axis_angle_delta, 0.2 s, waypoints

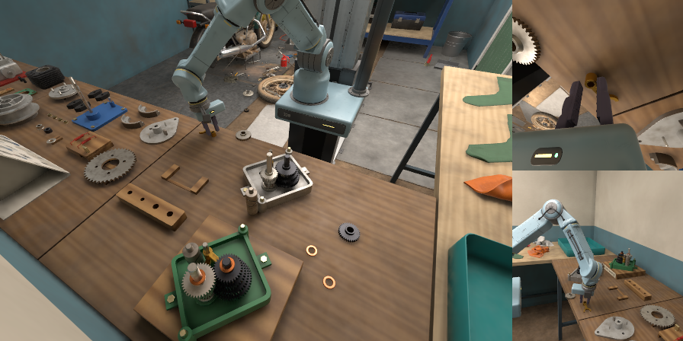R 489 -219 27, 2 22 -98, 90 -43 -8, 23. Base. Camera 1006 273 538, -60 -35 -72, -48 88 -3

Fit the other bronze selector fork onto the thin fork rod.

position: 0.0 0.0 -0.6; rotation: 0.94 -0.04 -0.34 0.4
base: 0.0 0.0 0.0
